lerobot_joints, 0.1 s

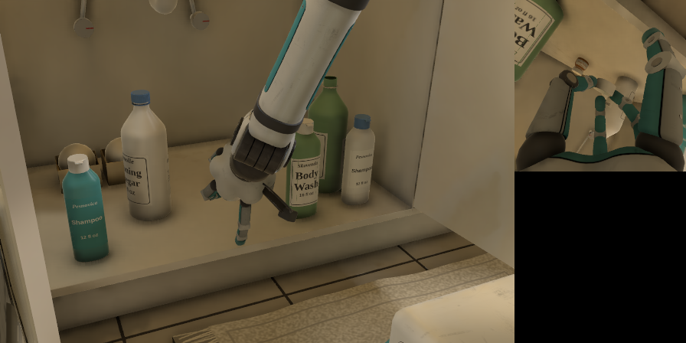R joints -25 36 116 -124 30 79, 670 166 234, 76 -11 -64, 33 91 24, 27, tips 0 -22 146, 90 -29 145, 14 21 147, -10 14 144, -92 -30 144. Torso joints 6. Camera -116 456 657, 83 -36 -42, -39 -92 1
{"j1.pos": -24.7, "j2.pos": 36.2, "j3.pos": 116.4, "j4.pos": -124.2, "j5.pos": 30.2, "j6.pos": 78.8, "grip.pos": 17, "thumb_x.pos": 0.0, "thumb_y.pos": -21.8, "thumb_z.pos": 146.2, "index_x.pos": 89.8, "index_y.pos": -29.0, "index_z.pos": 144.5, "middle_x.pos": 13.7, "middle_y.pos": 20.6, "middle_z.pos": 146.8, "ring_x.pos": -10.3, "ring_y.pos": 14.0, "ring_z.pos": 144.1, "little_x.pos": -92.3, "little_y.pos": -30.1, "little_z.pos": 144.0, "t1.pos": 5.8}

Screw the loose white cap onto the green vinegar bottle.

{"j1.pos": -25.2, "j2.pos": 30.5, "j3.pos": 115.5, "j4.pos": -106.1, "j5.pos": 29.9, "j6.pos": 63.7, "grip.pos": 8, "thumb_x.pos": 0.0, "thumb_y.pos": -15.9, "thumb_z.pos": 143.5, "index_x.pos": 90.5, "index_y.pos": -29.1, "index_z.pos": 144.5, "middle_x.pos": 9.9, "middle_y.pos": 13.6, "middle_z.pos": 143.3, "ring_x.pos": -10.1, "ring_y.pos": 13.7, "ring_z.pos": 143.9, "little_x.pos": -91.5, "little_y.pos": -29.7, "little_z.pos": 144.5, "t1.pos": 5.7}
